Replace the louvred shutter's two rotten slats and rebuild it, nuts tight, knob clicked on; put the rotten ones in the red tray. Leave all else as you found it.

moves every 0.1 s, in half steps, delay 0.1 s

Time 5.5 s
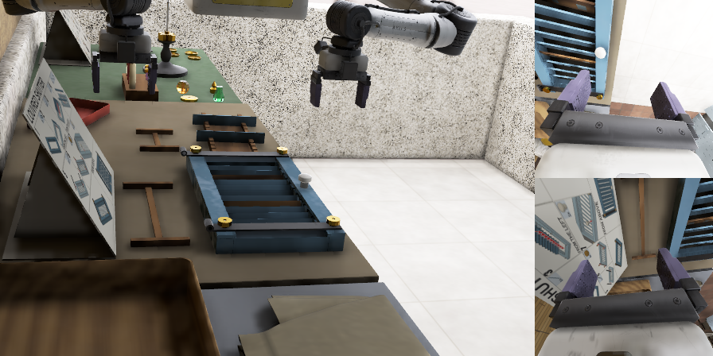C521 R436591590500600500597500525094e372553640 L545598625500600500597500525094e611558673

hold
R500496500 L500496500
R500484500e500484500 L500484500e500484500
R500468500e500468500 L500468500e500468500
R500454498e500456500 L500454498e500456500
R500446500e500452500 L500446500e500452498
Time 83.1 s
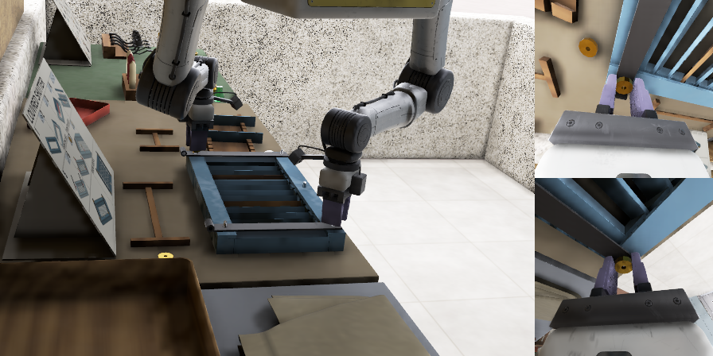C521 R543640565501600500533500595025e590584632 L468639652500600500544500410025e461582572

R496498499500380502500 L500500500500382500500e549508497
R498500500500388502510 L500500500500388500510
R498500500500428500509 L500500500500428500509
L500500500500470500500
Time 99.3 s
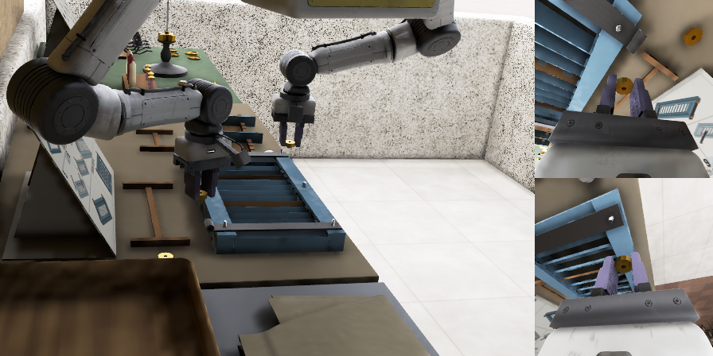C521 R523631656500600500600500502024e599557663 L478631559500600500414500448024e426571498

R469500635502594500500 L511516408500580500500
R473506613502584500500 L507544442500548500500e487486494
R480516586500568500500 L505570464498520500500
R488546555500540498500 L503574484
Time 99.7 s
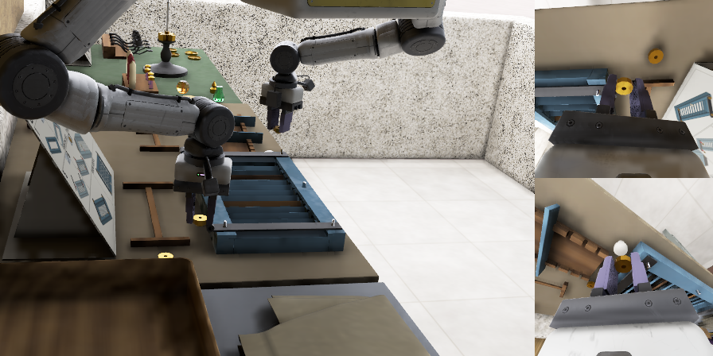C521 R516632683500600499580500440024e591558665 L480635539500600501400500502024e419562491

R492570531 L501564492
R494576509502500500500 L498546500
R498566502 L500532500500498500512
R500548498 L502516500
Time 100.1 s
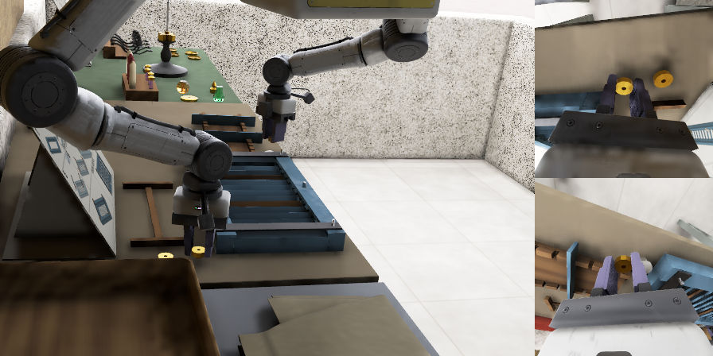C521 R514643691500600499568499426024e583563662 L480649536500600500400500503024e422566493

R500534498502498500512 L500506500
R500516498
R500506500
hold
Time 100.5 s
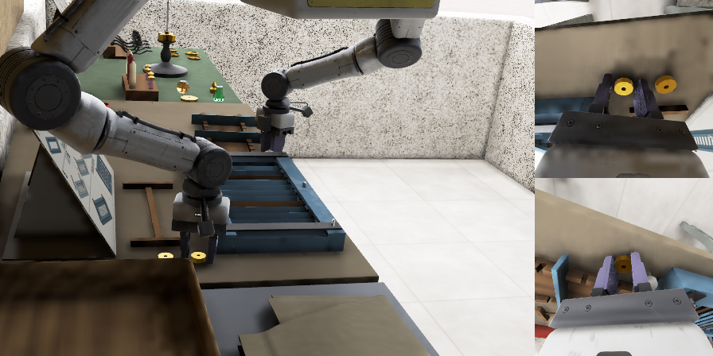C521 R515651691500600500569500427030e580565660 L480651536500600500400500503036e423567493

hold
hold
hold
hold
R500474500 L500474500
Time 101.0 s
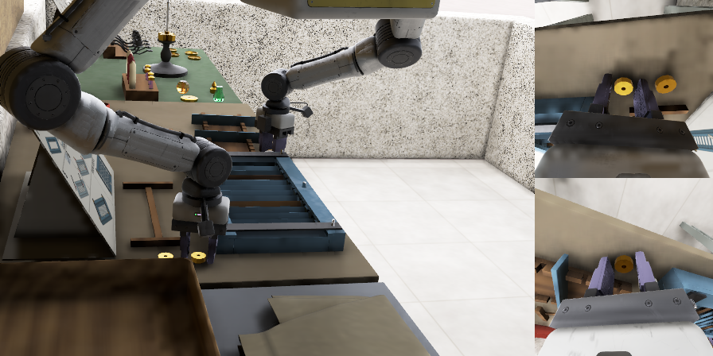C521 R515651691500600500569500427036e579566660 L481651536500600500400500503036e423567493

R500442500 L502442500
R496404497 L507406505
R487390483498504500510e533462528 L516392511500508500510e482482499
R461416448498524500500 L540414528500542500500e499514530
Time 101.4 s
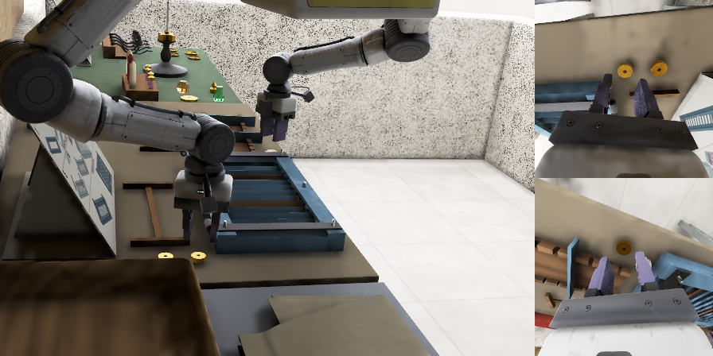C521 R514637690500600501568501427036e584562663 L481637537500600500400500503036e421564491

R433458410498544498500 L565456544500582500500e520554567
R418490383498556498500 L589486559500604500500e541580599
R417500385500554500500 L596496562500610500500e551580619
R430508406500546500500 L596500566500610500500e555568632
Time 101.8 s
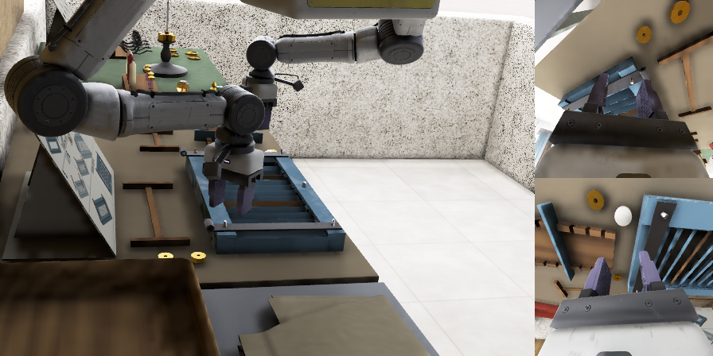C521 R499629669500600500539500408046e578566660 L498629548500600500423500564046e426576509

R446520429500536500500 L590502561500606500500e553554634
R469532458500522500500 L569510547500582500500
R488540479 L545518531500554500500
R497528493 L524532515500526500500
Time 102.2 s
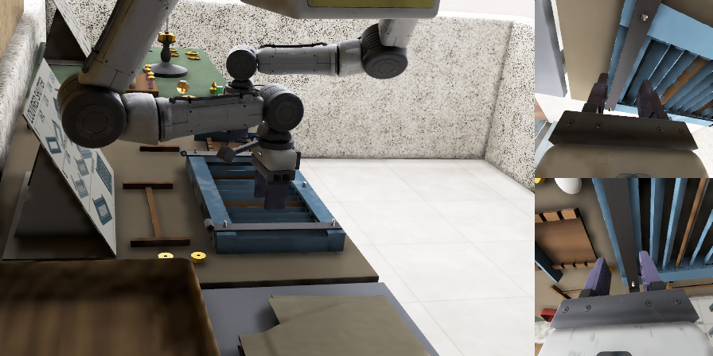C521 R491633659501600500523500403046e571571654 L512630557500600500470500595046e434583528

L513538508500510500500
R498500500 L506528503
hold
hold
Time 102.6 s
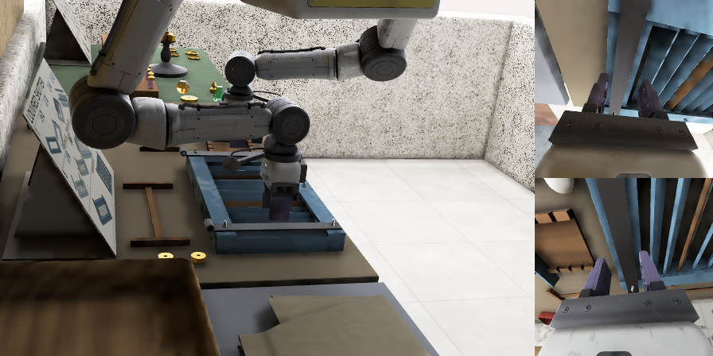C521 R491636659500600500523500403046e570572653 L514636559500600500478500597046e437585532

hold
R503516496 L501516496
R503532494 L501532492
R503542494 L501540492
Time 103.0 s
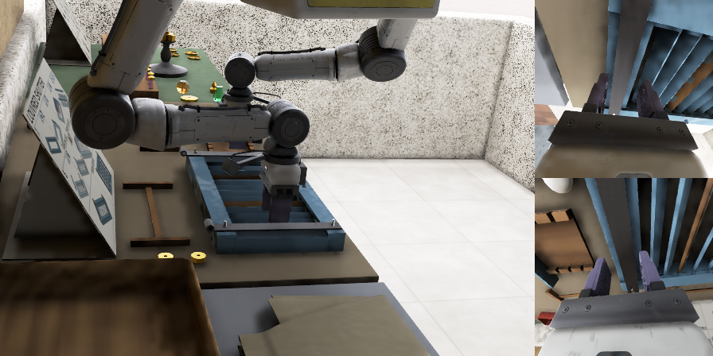C521 R491639658500600500523500403046e570573652 L514639558500600500477500597046e438585532

R500534498 L501534496
R500520502 L500520502
hold
L500500500
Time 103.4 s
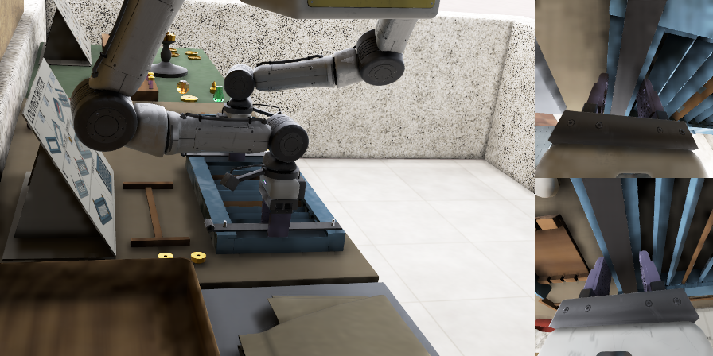C521 R491644658500600500523500403046e569574650 L514644558500600500477500597046e438585531

R500500498500500500460 L500500500500500498460
R500500500500500500460 L500500500500500500460
R500500500500500500460 L500500500500500500460
L500500500500500500460
L500500500500500500466
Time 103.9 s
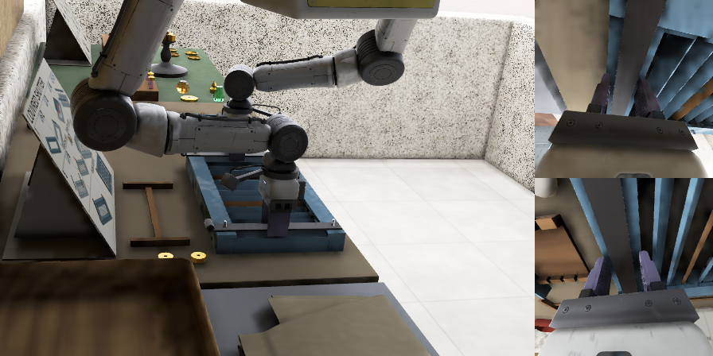C521 R491644658500600500523500403046e569574650 L514644558500600500477500597035e438585531

R500500500500500500464
hold
hold
hold
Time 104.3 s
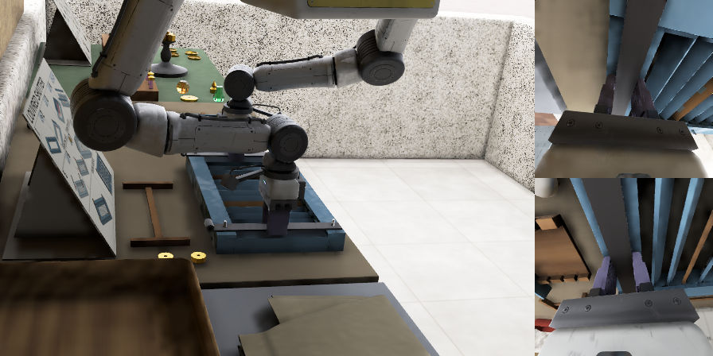C521 R491644658500600500523500403027e569574650 L514644558500600500477500597027e438585531

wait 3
R500488500 L500486500
R500474500 L500474500
R498464502 L500464500
R500458500 L497456504500498500500
R509446498500506500500 L487444514500494500500
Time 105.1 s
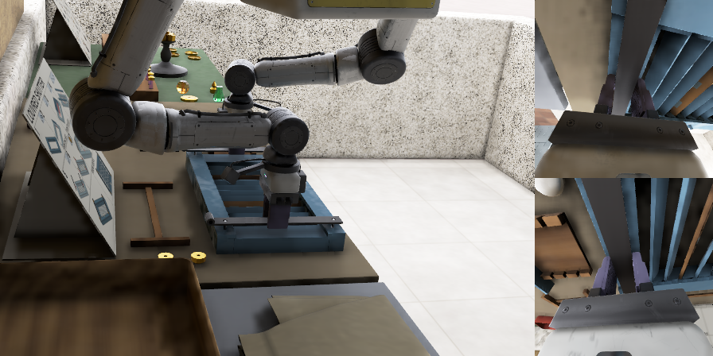C521 R491639658500600500523500403027e570573652 L514639558500600500477500597027e437585531

R517440495500518500500 L474438530500488500500e477488514
R523454494500550500500 L448456560500468500500
R526478493498580500500 L425480586500448500500
R530494489498596500500 L413496598500440500500
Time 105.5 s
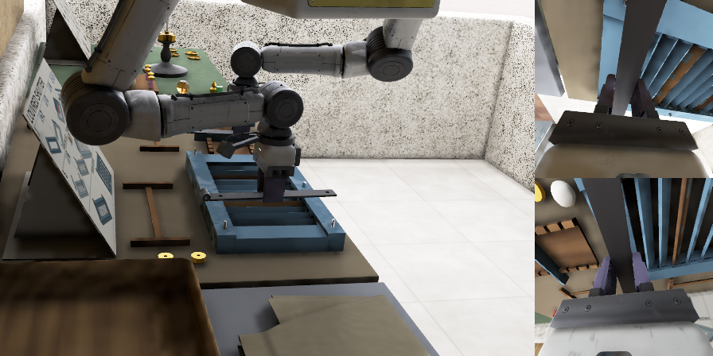C521 R494629657500600501507501400027e575572652 L509629564500600500467500594027e434583533

R537498486500600500500 L412500602500440500500
R541500487502600500500 L412500604500442500500
R541500487500600500500 L412498602500442500500
R539500489500594500500e533524453 L410498601500442502500e483488527
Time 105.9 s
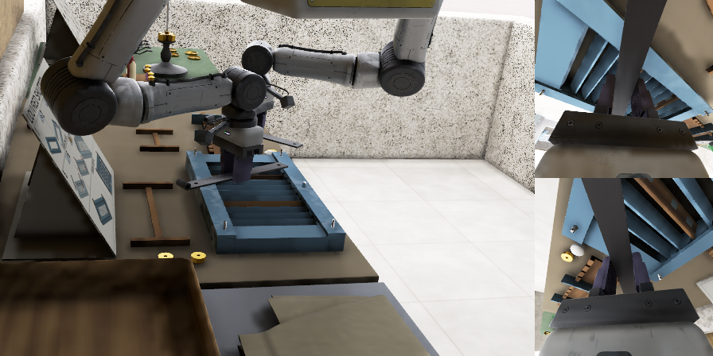C521 R501628655500600500441500419027e582579643 L491629585501600500430501572027e427579534

R534500490500586500500e528520456 L410498601502442502500e488490532
R526498493500564500500 L412498602502442500500e494492535
R518498493500544500500 L412498602502442500500e499494540
R507498497500522500500 L412498602500442500500e504494547
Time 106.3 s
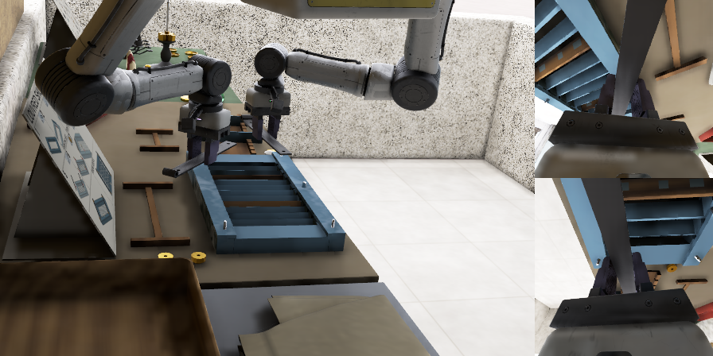C521 R509628652500600500406500467027e588583634 L473629605500600500407500537027e425577540

R502500500 L412498602500442500500e507494552
L417498597500446500500e508494554
L425498586502450502500e508492554
L443498567502462502500
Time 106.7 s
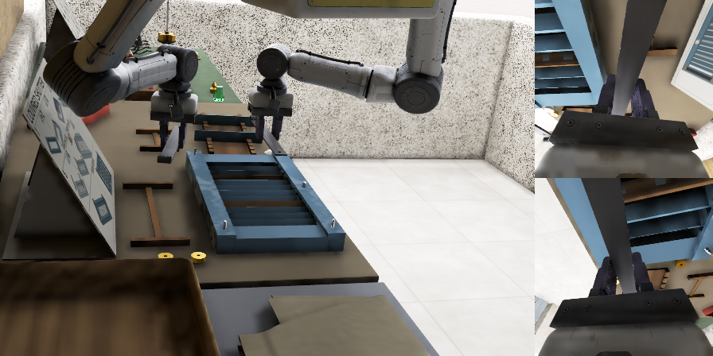C521 R510629652500600500403500476027e589584632 L455629626501600499400501497027e426576550

L463498546500474500500
L482498523500488500500
R500498500
hold
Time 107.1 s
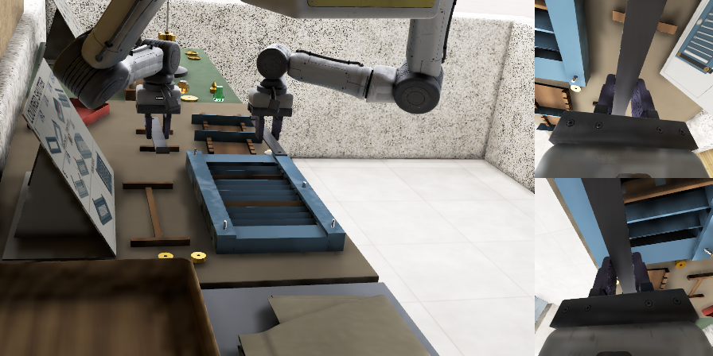C521 R510629652500600500403500476027e589584632 L446628636501600500403501476027e427575557

hold
B501499500
B507497500
B518494500
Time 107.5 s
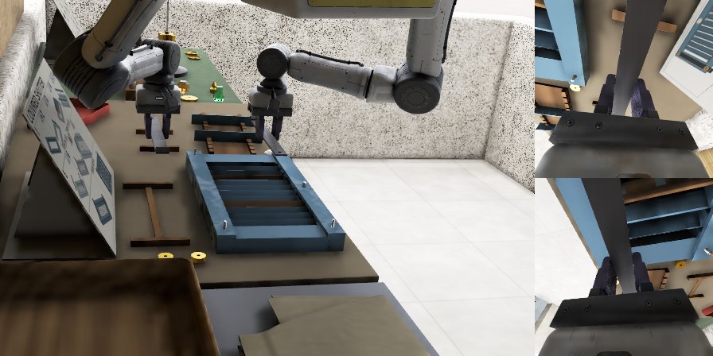C521 R510629652500600500403500476027e589584633 L446628636500600500403500476027e427575558

B531490500
B543485500
B553482500
B560480500
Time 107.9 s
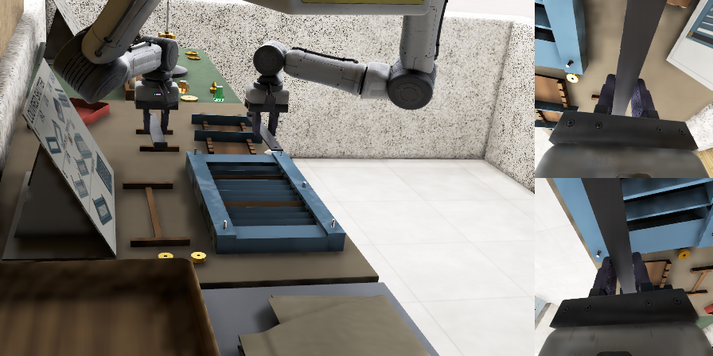C521 R507629663500600500403500476027e586584644 L444629647500600500403500476027e425575569

B563479501
L498498502 B562479501
B559480500
B554482500
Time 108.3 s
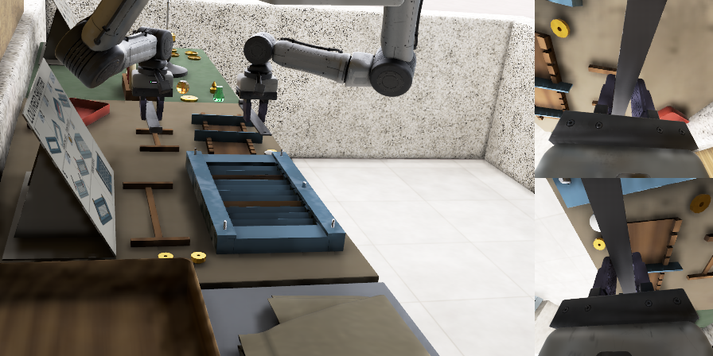C521 R500628690500600500403500476027e580584670 L437628674500600500403500476027e418575594

B545485500
B534488500
B521492500
hold
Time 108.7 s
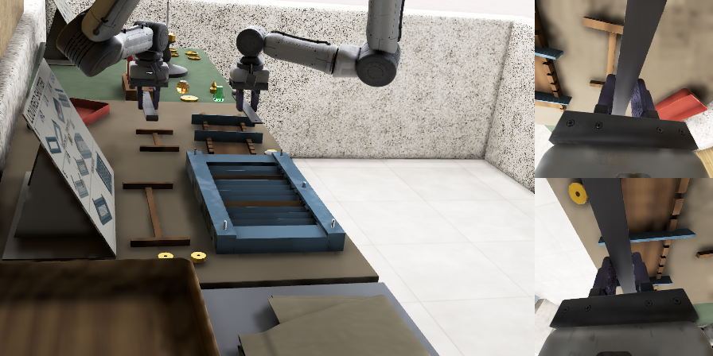C521 R495628710500600500403500476027e575584690 L432628694500600500403500476027e414575614

hold
hold
hold
hold
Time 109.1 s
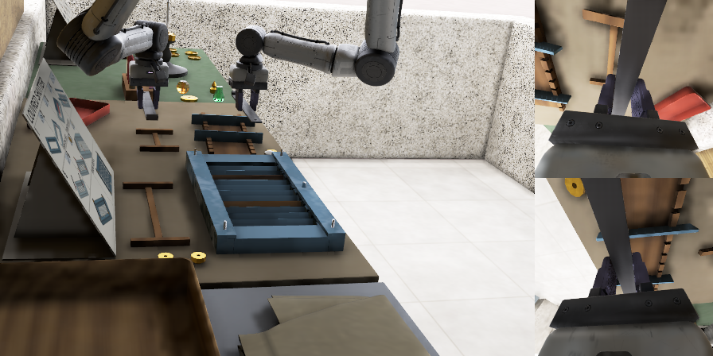C521 R495629711500600500403500476027e575584691 L432629695500600500403500476027e413575616

hold
hold
hold
hold
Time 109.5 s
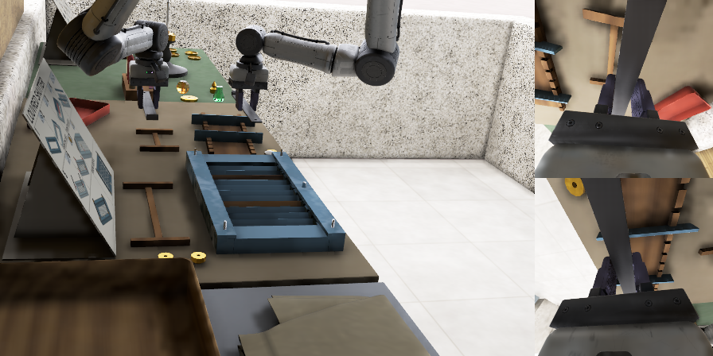C521 R495629711500600500403500476027e575584692 L432629695500600500403500476027e413575616

L499520504
L497546508
L499568508
L499576506
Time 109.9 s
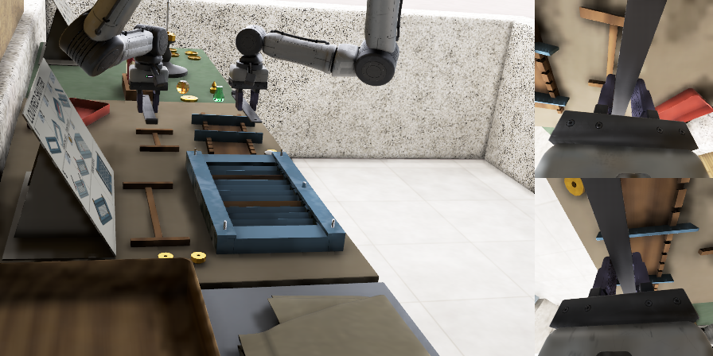C521 R495629711500600500403500476027e575584692 L432633696500600500403500476027e415575617

L500568502
L500552500
L500534502
L500526502500500500519
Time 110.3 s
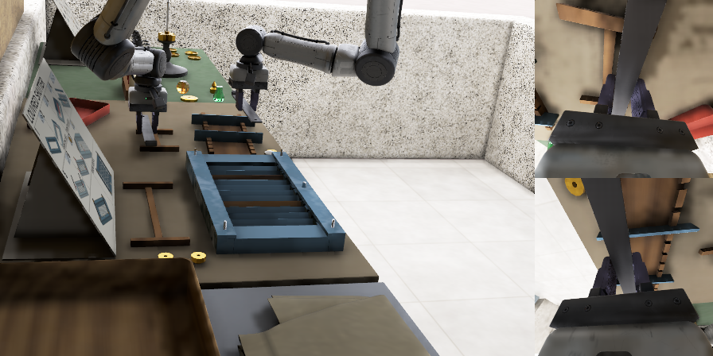C521 R495628711500600500403500476027e575584692 L432647697500600500403500476027e420577619

L500514502
hold
hold
hold
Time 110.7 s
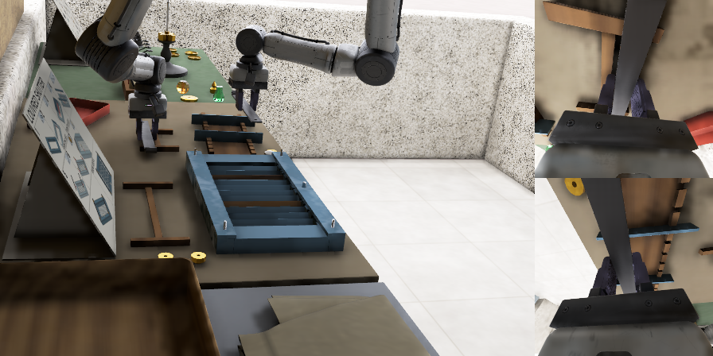C521 R495628711500600500403500476027e575584692 L432650697500600500403500476028e421578620

hold
hold
hold
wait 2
L500476500
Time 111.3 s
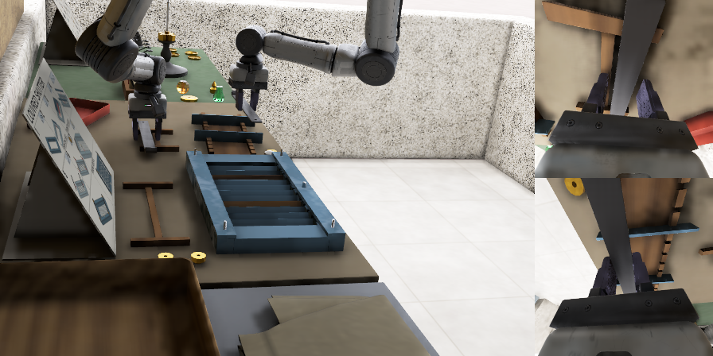C521 R495628711500600500403500476027e575584692 L431650697500600500403500476046e421578620

L500450500
L500416498
L508398491
L532416459e471496460
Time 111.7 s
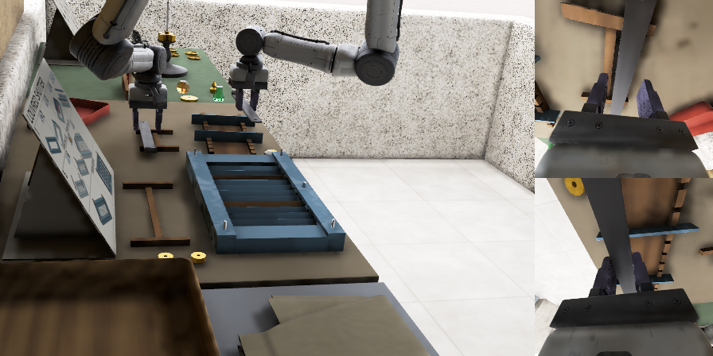C521 R495628711500600500403500476027e575584692 L432641697500600500403500476046e418577618

R496498499 L559450423
R479500492 L578482398
R455500488 L582496395
R420498483 L583502393
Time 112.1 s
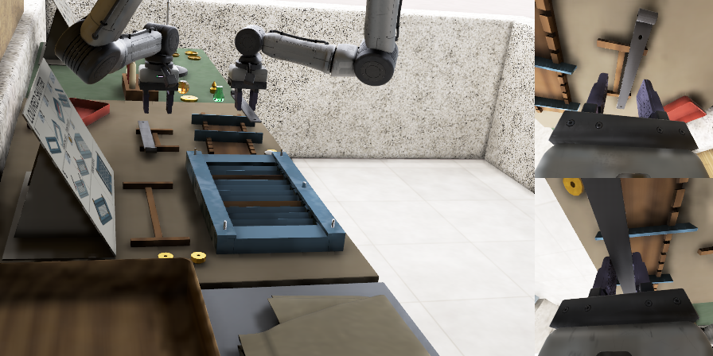C521 R494629711500600500403500476027e573584691 L442628684500600500403500476046e414578607

R394496478 L582502395
R379498472 L577502400500502500500
R375498473 L570502409
R375498473 L554500431e512506457
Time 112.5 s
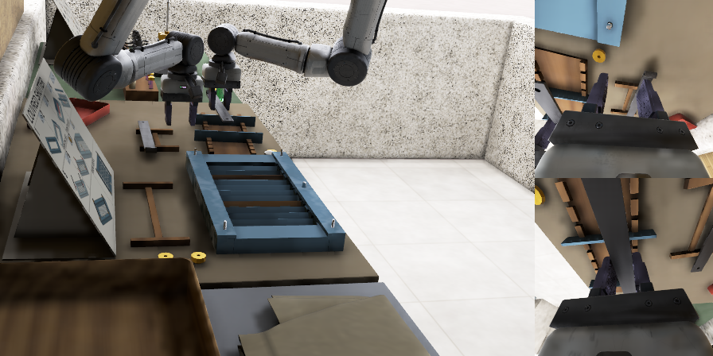C521 R474629707500600500403500476027e554585690 L458628663500600500403500477046e418582591

R379500473 L537500454
R400520477 L516500479
R428544485500500500500
R465568491
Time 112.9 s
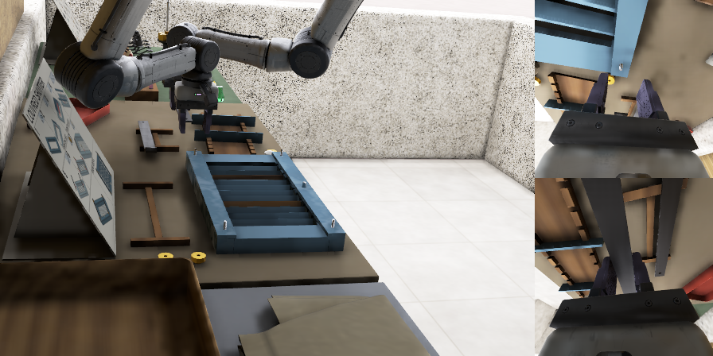C521 R450630701500600500403500476027e530581686 L466628652500600500403500477046e420583585

R486574497
R500566500
R502552500
R502536500
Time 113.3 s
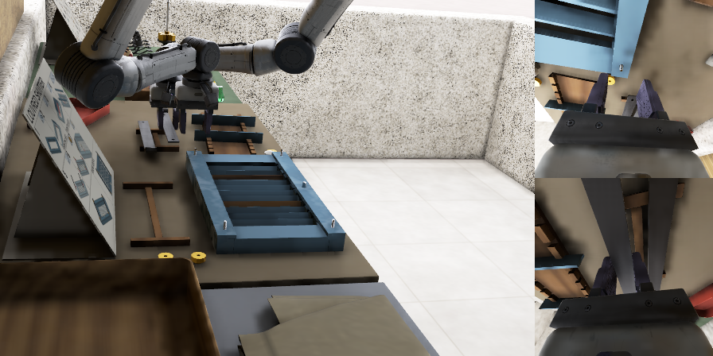C521 R445644700501600499403501476027e522579683 L466629652500600500403500477046e420583585

R502526500500500500519
R500514500
hold
L500500500
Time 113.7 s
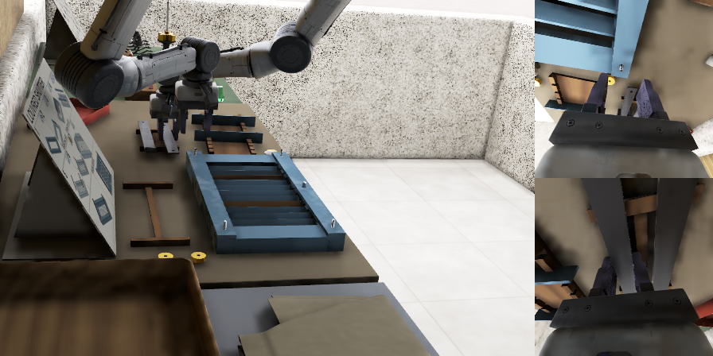C521 R445650700500600500403500476027e521579682 L466628652500600500403500477046e420583585

hold
hold
hold
hold
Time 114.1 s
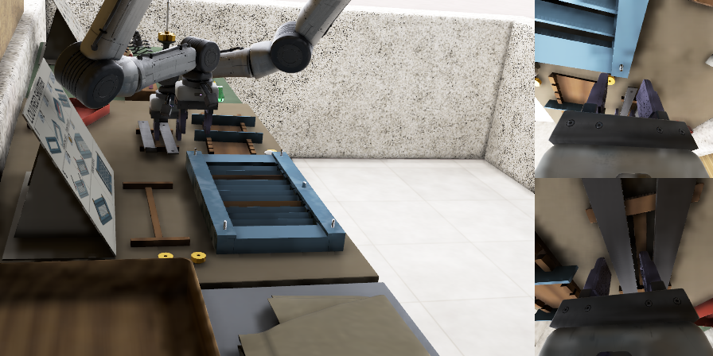C521 R445650700500600500403500476046e521579682 L466629652500600500403500477046e420583585

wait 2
R502478500e512500510
R502452500
R502420502
R506404501500496502500
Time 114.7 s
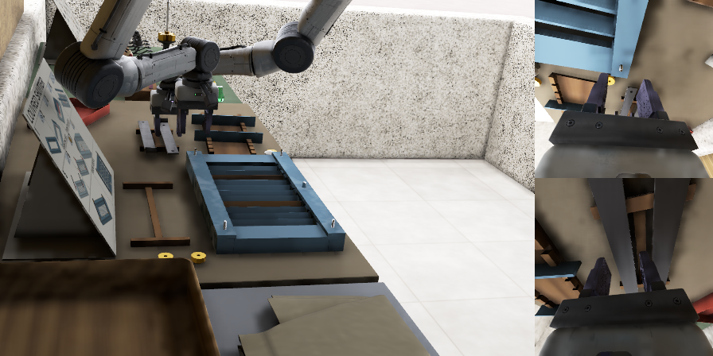C521 R445646700500600500403500476046e523579684 L466628652500600500403500477046e420583585

R523410506496476511500
R550434513490452521466
R578458519485430528500e614510556
R590472519478416531500
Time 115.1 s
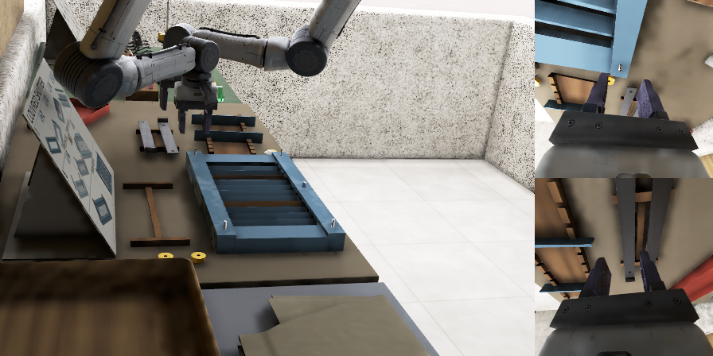C521 R450628701493600496408492461046e534581689 L466629652500600500403500477046e420583585

R598478518472410529500
R598478518467410526500
R603478517461408521500
R602476519460410517500
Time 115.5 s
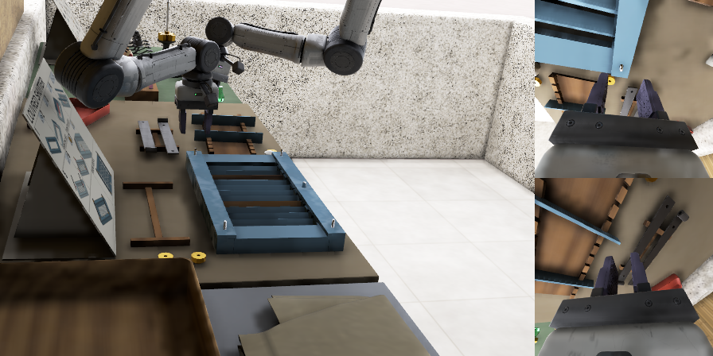C521 R469623705483594471450466420019e557580701 L466628652500600500403500477046e420583585

R600476519460416509500
R592478517463422503500
R571484513471440501500e507470538
R547488511480460498500e504470535
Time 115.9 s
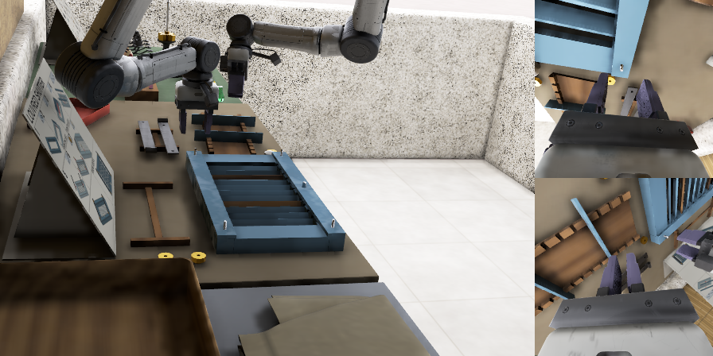C521 R490619708503581442503442419012e566573710 L467629652500600500403500477046e420583585

R525494507490480498500e502480525
hold
hold
hold
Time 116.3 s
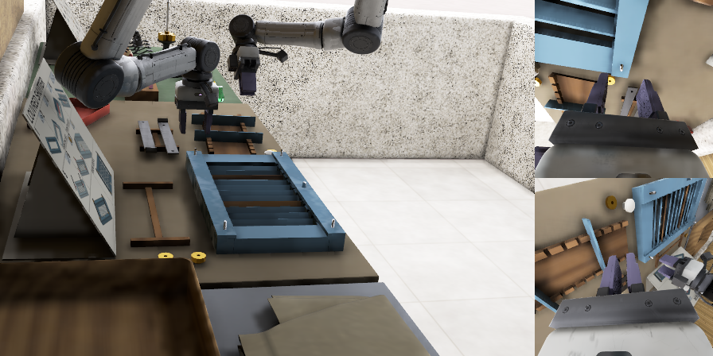C521 R496617710515576436518435426012e566569715 L466629652500600500403500477046e420583585

B499501500
B493503500
B481506500
B466511500
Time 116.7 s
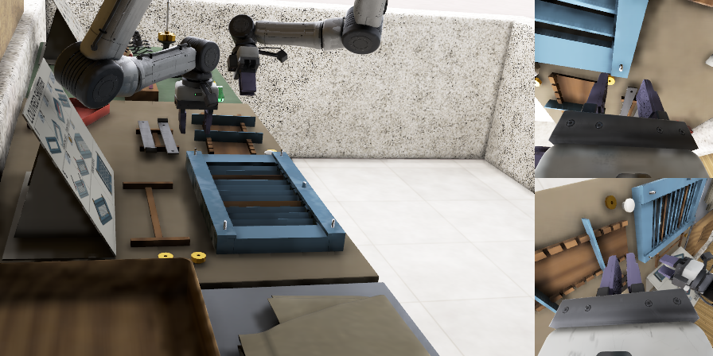C521 R496617708515576437517435426012e567569712 L466628651500600501403500477046e421583581

B454516500
B445519500
B440520500
B439521500
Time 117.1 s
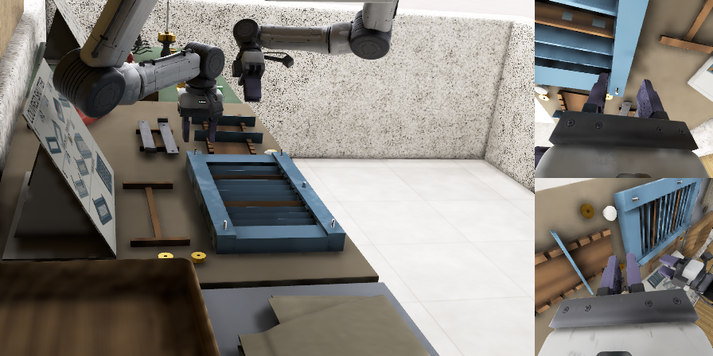C521 R501617688515576436517435426012e572569690 L471628630500600500403500477046e426583560

B443520500
B450517500
B460513500
B473509500
